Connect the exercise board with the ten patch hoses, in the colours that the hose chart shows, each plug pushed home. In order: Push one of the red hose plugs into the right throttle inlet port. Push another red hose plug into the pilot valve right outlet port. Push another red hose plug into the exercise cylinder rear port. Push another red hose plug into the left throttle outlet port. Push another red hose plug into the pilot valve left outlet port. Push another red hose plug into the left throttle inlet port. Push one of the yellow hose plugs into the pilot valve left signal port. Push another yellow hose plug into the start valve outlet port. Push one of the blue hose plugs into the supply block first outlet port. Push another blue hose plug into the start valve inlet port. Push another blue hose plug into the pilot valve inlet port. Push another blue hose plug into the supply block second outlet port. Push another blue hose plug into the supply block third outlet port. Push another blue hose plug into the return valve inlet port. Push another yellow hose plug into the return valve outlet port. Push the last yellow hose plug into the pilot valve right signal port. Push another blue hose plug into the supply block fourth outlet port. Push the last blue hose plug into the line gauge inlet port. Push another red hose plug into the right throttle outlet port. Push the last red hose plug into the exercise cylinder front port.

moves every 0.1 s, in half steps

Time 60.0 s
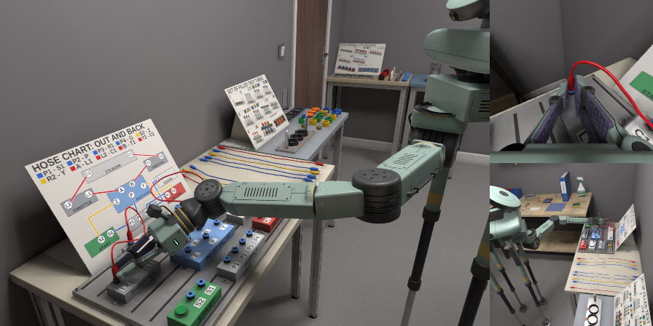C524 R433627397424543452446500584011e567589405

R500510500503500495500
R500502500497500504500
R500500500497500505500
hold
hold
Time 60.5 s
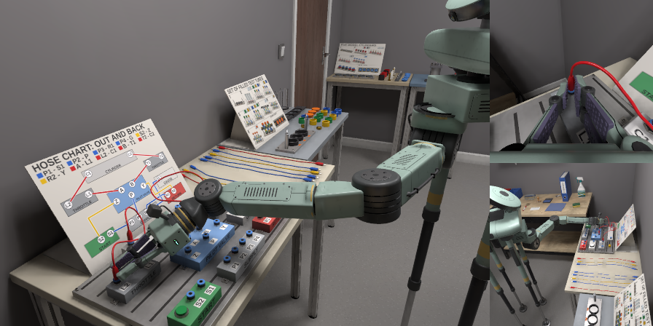C524 R433627397424543452446500584011e567589405

R500500500498500502513
hold
hold
hold
hold
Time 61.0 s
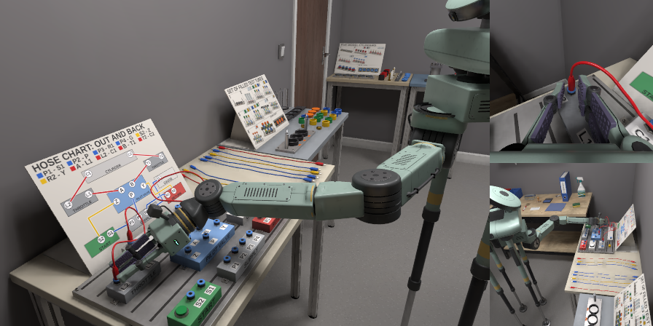C524 R433627396424542451446500584024e567589405

hold
R502498502
R513488509
R529474518
R553454531502500498500e536460471
R570444547503504496500e545444466
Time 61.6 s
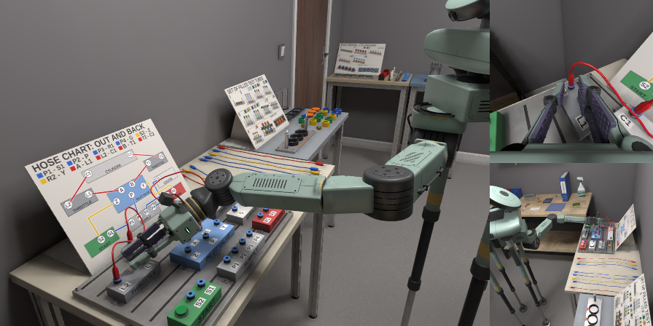C524 R441620401423543452447500585024e571585401

R584446560509510487500e558440463
R594456570515518478500
R598466579518524469500
R597480585519526465500
R596488591520530461500
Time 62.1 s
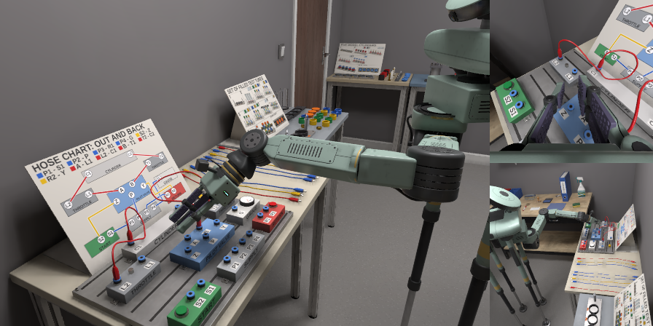C524 R465611421428564472463498593024e587571393

R596492593521532457500
R592494592519534455500
R588498589518534453500
R585498584516534452500e492484509
R581498584514534452500e479486514
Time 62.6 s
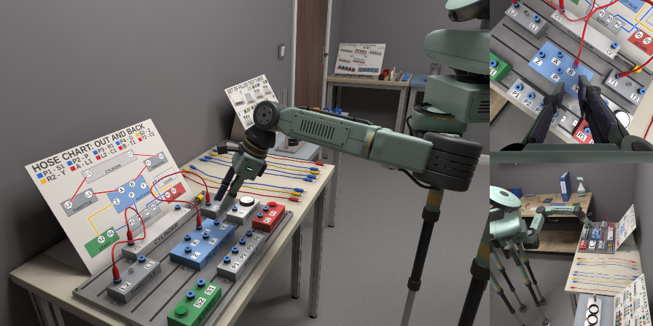C524 R489610443455589501490494599024e591565392

R581498585510536451500e465488522
R580500589508536451500e454492527
R578502587504534450500e446492534
R582504592502534449500e439494541
R582508592500534451500e433496548
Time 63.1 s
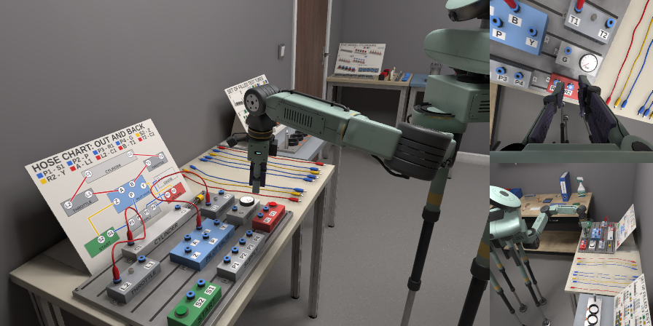C524 R510611466498599512516488598024e581563399

R585514596498534451500e428502555
R583522596495532452500e427506561
R584532598493532456500e426514567
R578546591492528460500e430522566
R568558579493524466500e437532561
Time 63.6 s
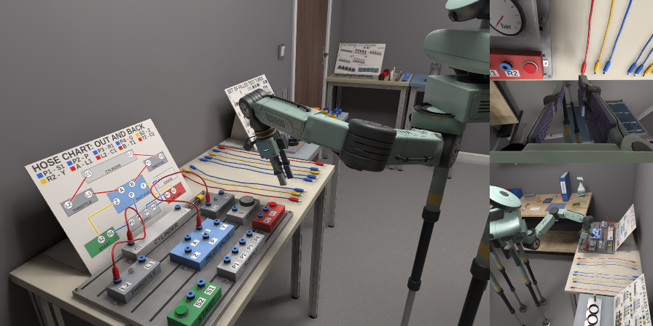C524 R530619489538593501537484592024e563565414

R553566560493518474500e449540549
R536566542495512485500e464538536
R518554522e483530515
R505538507500500498500e493520503
R500524500
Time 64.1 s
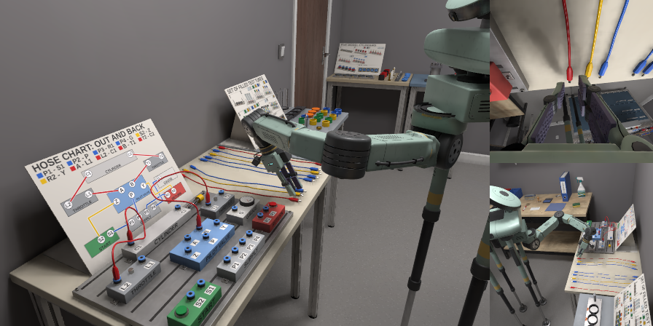C524 R537633497547588495541483589024e555573422

hold
R500500500
hold
hold
hold
R500512502
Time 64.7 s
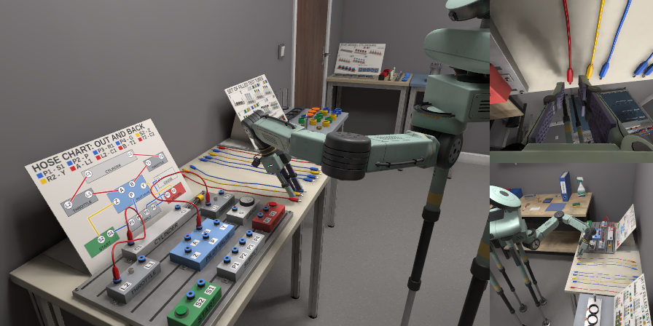C524 R537633497546588496541483589024e555574422

R499524504
R500528502
R500522502
R500516500
R500512500e500502500
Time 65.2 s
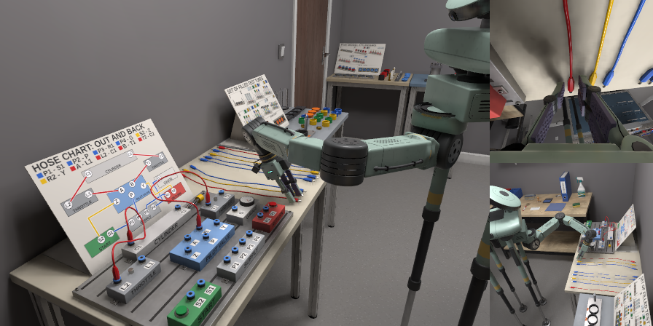C524 R537639497547588495541483589024e554577422

Re502494498
R500504500
hold
hold
R500504500502500500476
hold
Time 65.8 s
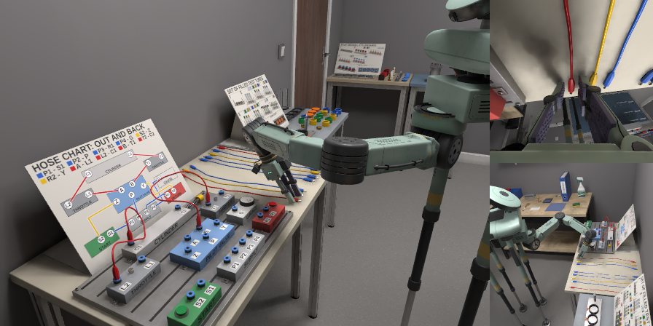C524 R537639497546589496541483589023e554576422

hold
R500502500500500500500
hold
R498504498
hold
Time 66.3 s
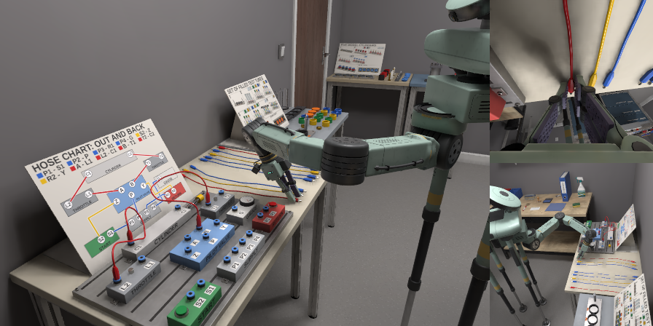C524 R537639497546589496541482589011e554577422

hold
R500492498
R498470498
R498436498501498504500e512464492
R497404495504496511500e524442484
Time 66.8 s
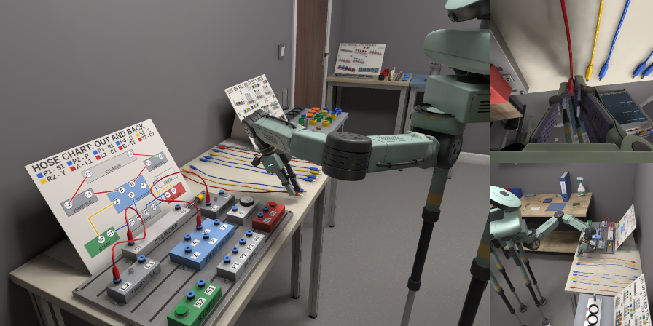C524 R536633497545589497541483590011e555573421

R496382491506494520500e536432474
R494370489509490526500e547430469
R495364487510488531500e556428466
R493364486509488535500e562430467
R489366484511488537500e565436468
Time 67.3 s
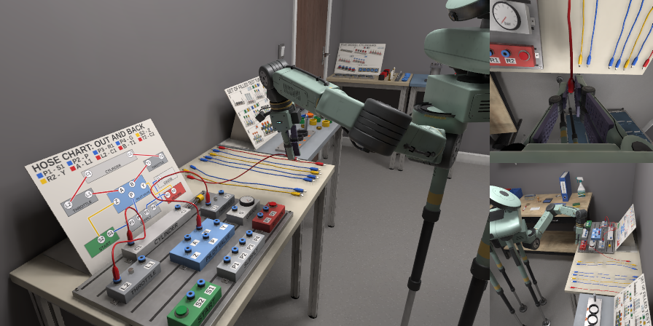C524 R535600494522597506537486592011e567555414

R484368478510486541500e559458469
R471380464510484543500e545488466
R450396443511484547500e549500461
R429428425511484549500e554510452
R416468410509484549500e558530444
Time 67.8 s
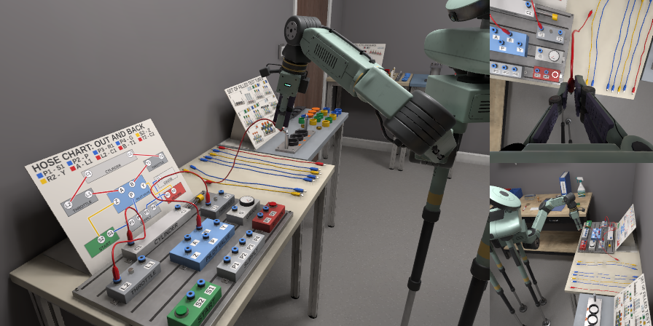C524 R525572482481597516530490595011e582550404

R407506404506482550500e557552438
R407536404506482550500e557570438
R410552409504484550500e554584442
R414562411505486548500e551596449
R415568414503486545500e551586459
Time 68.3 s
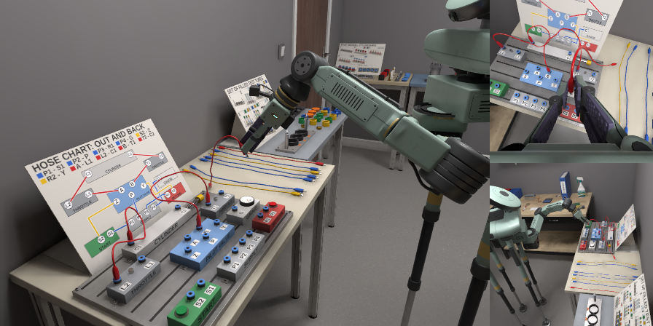C524 R500582456437577515518495598011e595568390

R417572416502486543500e552582465
R419578416502486543500e544592474
R423584424500486539500
R428596431499488536500
R436606442500490533500
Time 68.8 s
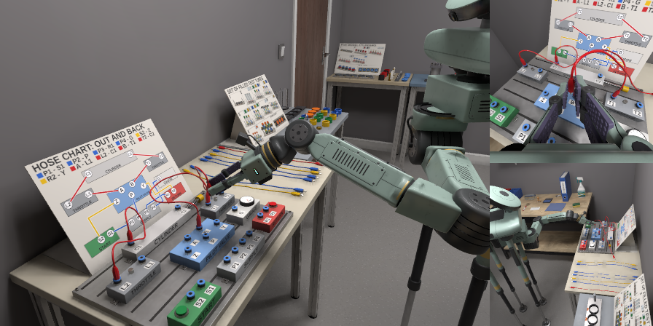C524 R482600438416554507508499600011e604592384

R444604454499492524500
R447586469499496514500
R451564482499498506500
R457542491
R471522500
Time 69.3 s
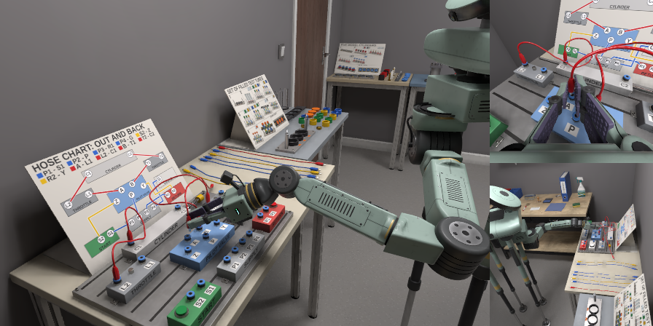C524 R467619431410543504504500600011e602610387

R485510503
hold
hold
hold
hold
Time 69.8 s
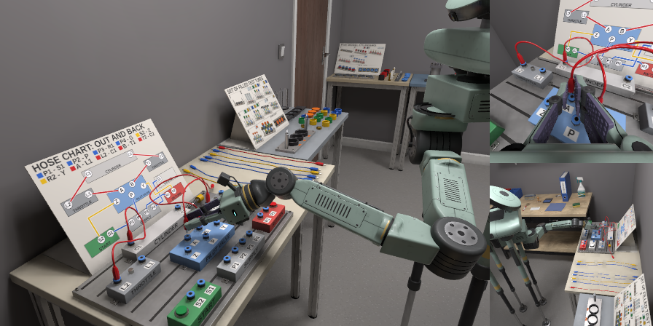C524 R466620431410543504504500600011e601610388

R504508503
R504514503
R500516502
R496516501
R496518501500500498500
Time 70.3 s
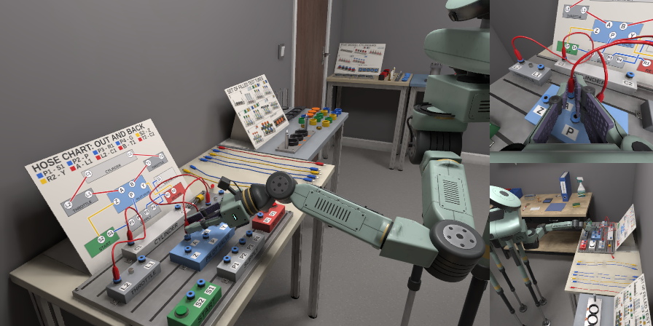C524 R466623431410543504504500600011e601612388

R498522500501500496500
R498526500501500494500
R498530500
R498528500
R498528500
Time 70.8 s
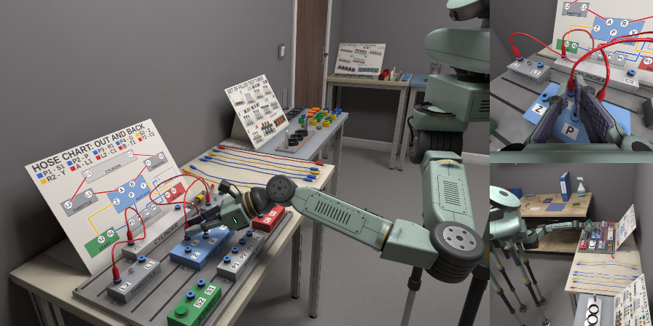C524 R466625431410543504504500600011e601613389

R496526499500498490500
R496516501499498485500
R498508500499500494500
R502500500501500506500
R502498498500500508500
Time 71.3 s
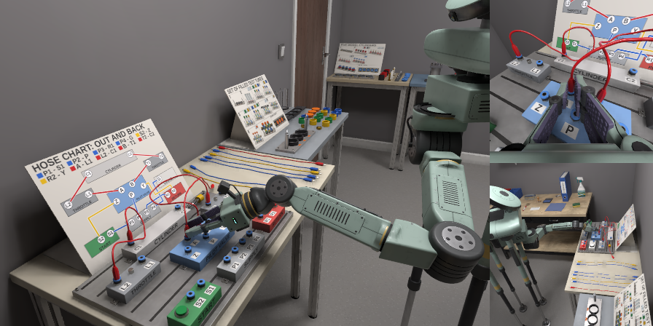C524 R467626431410543503504500600011e601613389

hold
hold
hold
hold
hold
